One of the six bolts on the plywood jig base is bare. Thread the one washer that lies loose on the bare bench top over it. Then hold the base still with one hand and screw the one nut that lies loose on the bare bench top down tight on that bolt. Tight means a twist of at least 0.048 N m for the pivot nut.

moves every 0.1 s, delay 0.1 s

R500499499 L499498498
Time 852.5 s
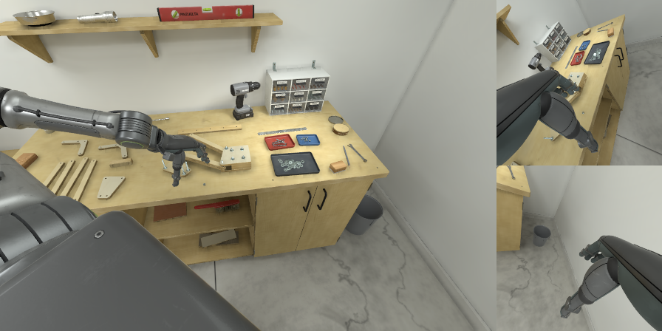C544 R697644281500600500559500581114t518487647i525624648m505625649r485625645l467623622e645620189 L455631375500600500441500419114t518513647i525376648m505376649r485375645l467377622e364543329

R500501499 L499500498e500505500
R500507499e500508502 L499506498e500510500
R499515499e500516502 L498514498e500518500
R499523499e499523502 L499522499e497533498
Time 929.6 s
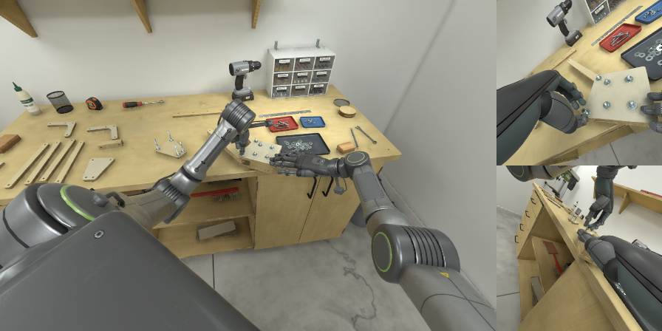C544 R547660388467592520420461546027t566623589i530664623m505673631r480666623l453645604e577600288 L496639412500600500517500401019t518462648i528426649m507426649r488452578l475454571e443632343

L500504498500493500500
L500505499500491500500
L501505499500491500500
L500503499500492500500
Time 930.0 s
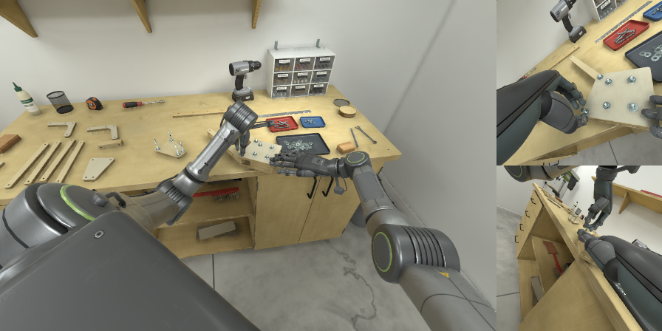C544 R547660388467592520420461546027t566623589i530664623m505673631r480666623l453645604e577600289 L496641412500600500525500403019t518462648i528426649m507426649r488452578l475454571e445633342

hold
Rm499490507 L500500499500497500500
Rm499490508
Rm499489508
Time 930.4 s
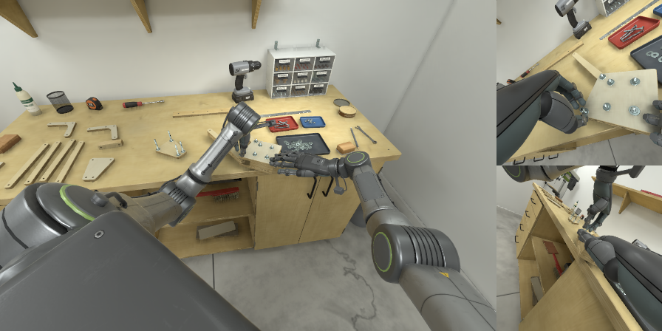C544 R547660388467592520420461546027t566623589i530664623m505672631r480666623l453645604e577600289 L496641412500600500531500405019t518462648i528426649m507426649r488452578l475454571e447634341

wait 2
Lt500498500i500503500m500503500
Lt500496500i500504500m500504500
Rm500490508 Li500505500m500505500
Lt500497500i500505500m500505500
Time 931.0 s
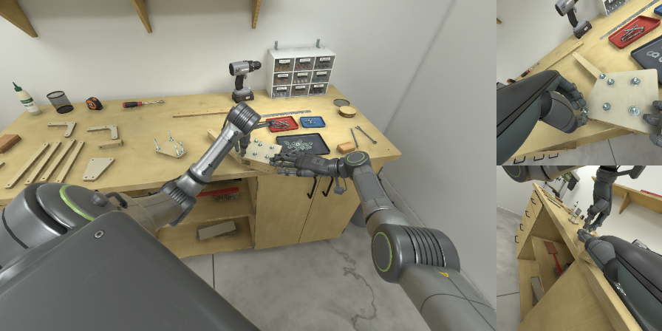C544 R547660388467592520420461546027t566623589i530664623m505672631r480666623l453645604e577600289 L496641412500600500531500405015t518461648i528428649m507428649r488452578l475454571e448634341

Rm501490508 Lt500497500i500505500m500505500
Lt500497500i500505500m500505500
Lt500497500i500500499m500505500
Rm500489508 Lt500501500i500499499m500502500
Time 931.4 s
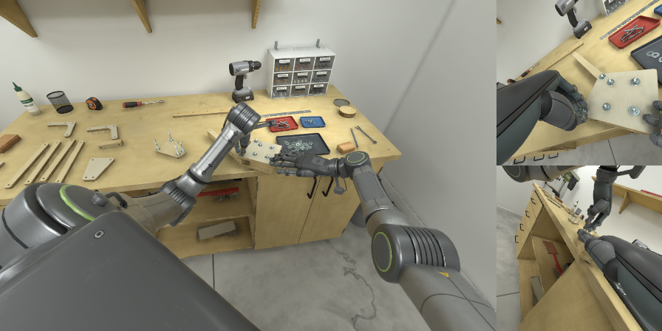C544 R547660388467592520420461546027t566623589i530664623m505672631r480666623l453645604e577600288 L496641412500600500531500405006t518457648i528433650m507434649r488452578l475454571e448634341

Lt500496499i499504499m500501499
Lt500492498i499507499m500503498r500500497l501500497
Lt500495498i499505499m500502498r500500496
Rm499491508 L501499499500501500500t500494498i499505498l501499497
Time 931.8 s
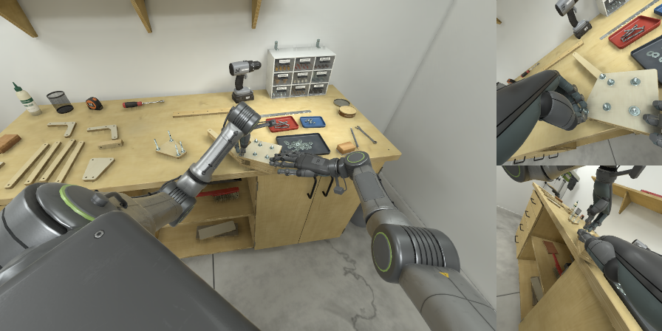C544 R547660388467592520420461546027t566623589i530664623m505672631r480666623l453645604e577600288 L496641412500600500531500405004t518456648i528433650m507435649r488452578l475454570e448634341

Rm499491507 L501499499500507500500t501493498i499506498m500503499r500500497l501499497
L500499498500517500500m500503499r500500497l501499497
Rm499489508 L500499498500529500500r500500497l500500497
L499499499500540500500r500499497l500500497
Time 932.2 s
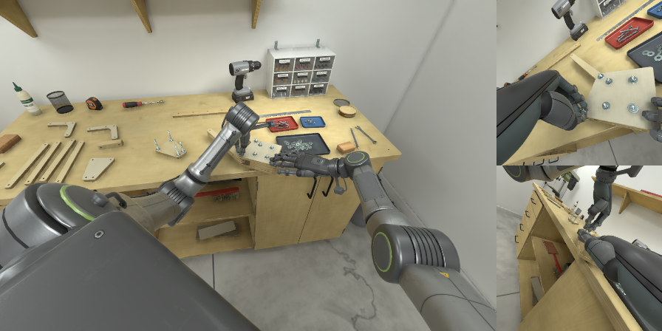C544 R547660388467592520420461546027t566623589i530664623m505672631r480666623l453645604e577600288 L496641412500600500523500403003t518456647i529434649m507436649r488452573l475453566e445633341

L499499499500548500500t501493498r500499497
Rm500490508 L499499499500552499500t501491497i498506498m500503498r500499497l500499497
L499498499500553499500t500490497r499499497
Rm501491508 L499498499500552498500i498507498
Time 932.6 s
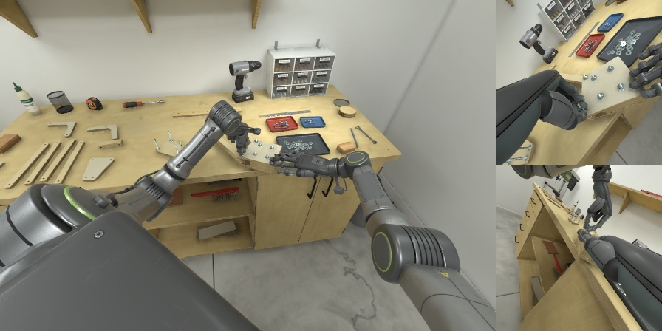C544 R547660388467592520420462546027t566623589i530664623m504672631r480666623l453645604e577600289 L496642412499600500471499404001t519455647i528435649m507437648r489452569l475452562e428628343

L499498499500550498500t500490496i498508497m500503499r499498499l500499499
Rm501489508 L500498500500548498500t499490497r500498499
Rm501490508 L500498500500546499500
Rm500491507 L500498500500545499500
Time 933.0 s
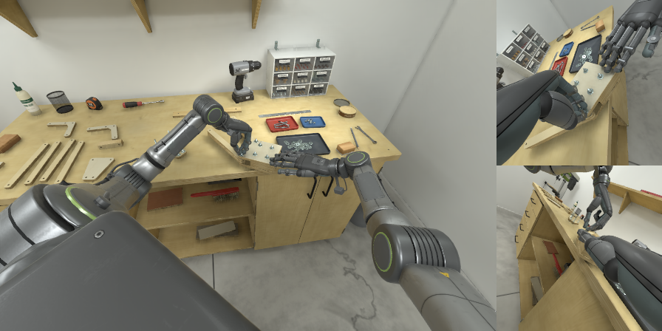C544 R547660388467592520420461546027t566623589i530664623m505673631r480666623l453645604e578600288 L496642412499600500421499438000t519454647i528435649m507437648r488450567l474451561e416619346

Rm500490508 L500498500500544499500
Rm499490508 L500498500499545499500
L500498500500547499500
L500499499500549500500
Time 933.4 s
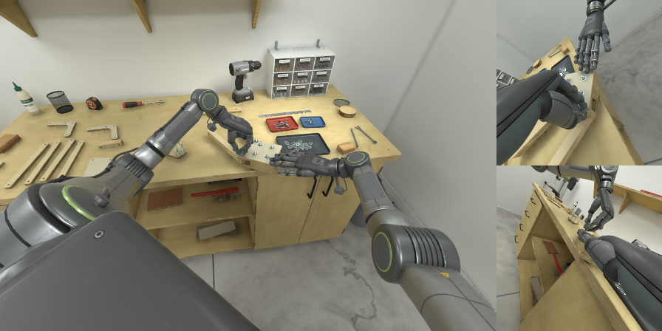C544 R547660388467592520420461546027t566623589i530664623m505673631r480666623l453645604e578600288 L496642413500600500401500488000t519454647i528435649m507437648r488449567l474451561e419614352

Rm499490508 L501499499500551500500
Rm498490508 L501498499500550500500
L501498499500544500500
L501498499500533501500
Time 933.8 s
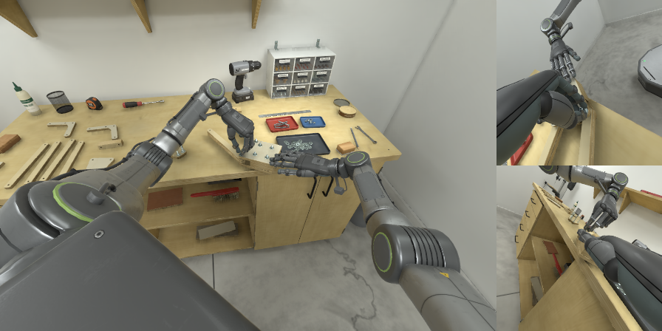C544 R547660388467592520420461546027t566623589i530664623m505673631r480666623l453645604e578600288 L496642413501600500411500545000t519454647i528435649m507437648r488449567l474451561e433609360

L500498498500519501500
hold
Lt499491497m500502500l500499500
Lt498493498i499507498m500501501
